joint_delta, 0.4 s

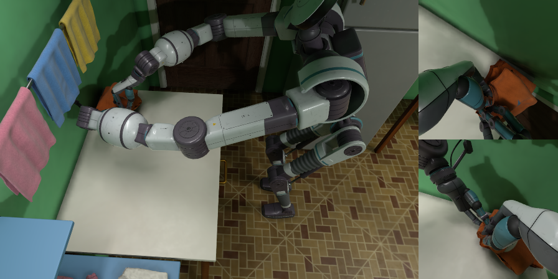R joints 92 31 -68 88 -134 58 -115, 881 -1 865, 1 37 -93, 100 -2 0, 0, tips 20 45 154, 33 61 155, 6 63 153. L joints 106 18 -86 40 117 -72 74, 933 19 858, -33 -88 -34, -36 -22 91, 0, tips 17 -45 154, 28 -63 155, 6 -66 155. Torso joints 417. Base. Camera 459 951 1963, 1 -59 -81, -100 -4 1

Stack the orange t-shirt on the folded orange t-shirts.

R499502500504499501501500t502500498i498511500m500511500 Lt508468488i501520491m500510495
